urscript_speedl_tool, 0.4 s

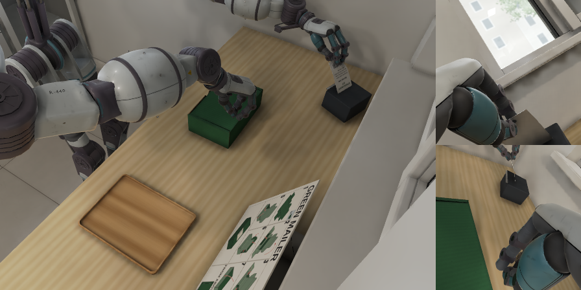R 72 776 757, 1 100 0, 95 -1 31, 0, tips 18 52 149, 33 62 155, 5 65 154. L 426 769 1008, 46 66 -59, -41 75 52, 0, tips 22 -51 153, 30 -67 154, 6 -67 155. Base. Camera 928, 2 78 63, 100 -2 0

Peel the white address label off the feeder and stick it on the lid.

speedl(in_tool([0.000, 0.000, 0.000, 0.00, 0.00, 0.00]), a=5) # right
rq_move(255) # right
set_thumb([0.001, 0.001, 0.004]) # right
set_index([-0.001, 0.004, 0.003]) # right
set_middle([0.000, 0.000, 0.002]) # right
speedl(in_tool([0.170, 0.005, -0.115, -0.02, -0.15, -0.12]), a=5) # left
rq_move(255) # left
set_thumb([0.000, 0.000, 0.000]) # left
set_index([0.000, 0.000, 0.000]) # left
set_middle([0.000, 0.000, 0.000]) # left
set_base([0.000, 0.000, 0.000])
